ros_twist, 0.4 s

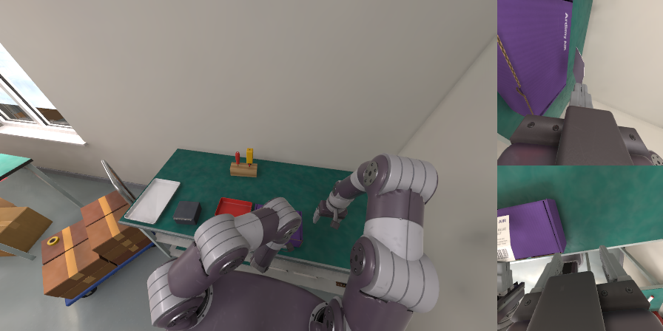R 440 -244 211, 1 0 -100, 2 -100 0, 71. L 425 -43 170, 92 -24 -29, 30 0 95, 0. Base. Head 12 44. Camera 23 15 906, 70 14 -70, 20 -98 0

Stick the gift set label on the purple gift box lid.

right_twist: {linear: {x: 0.000, y: 0.000, z: 0.000}, angular: {x: 0.00, y: 0.00, z: 0.00}}
right_gripper: {position: 0.071}
left_twist: {linear: {x: -0.005, y: 0.006, z: -0.035}, angular: {x: 0.00, y: 0.00, z: 0.00}}
left_gripper: {position: 0.000}
cmd_vel: {linear: {x: 0.000, y: 0.000}, angular: {z: 0.000}}
head: {pan: 0.00, tilt: 0.00}
